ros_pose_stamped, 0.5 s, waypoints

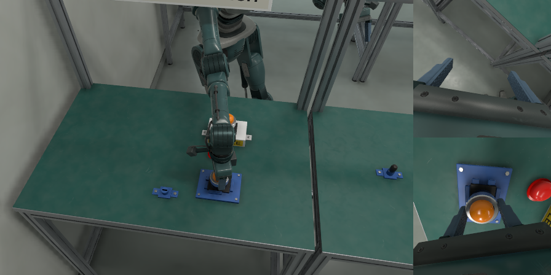R 527 -571 57, -1 0 -100, -85 52 1, 59. L 448 237 149, 49 -18 -85, -35 -94 0, 110. Base. Camera 928 -959 943, -48 41 -78, 65 76 -1
right_pose: {position: {x: 0.5266, y: -0.5709, z: 0.0568}, orientation: {x: 0.488, y: -0.873, z: -0.001, w: 0.005}}
right_gripper: {position: 0.0592}
left_pose: {position: {x: 0.4484, y: 0.2372, z: 0.1491}, orientation: {x: 0.948, y: -0.169, z: 0.266, w: 0.049}}
left_gripper: {position: 0.1100}
base: {forward: 0.0000, left: 0.0000, turn_left: 0.000}

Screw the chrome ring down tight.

right_pose: {position: {x: 0.5263, y: -0.5708, z: 0.0572}, orientation: {x: -0.042, y: -0.999, z: 0.002, w: 0.003}}
right_gripper: {position: 0.0525}
left_pose: {position: {x: 0.4487, y: 0.2371, z: 0.1502}, orientation: {x: 0.948, y: -0.169, z: 0.266, w: 0.049}}
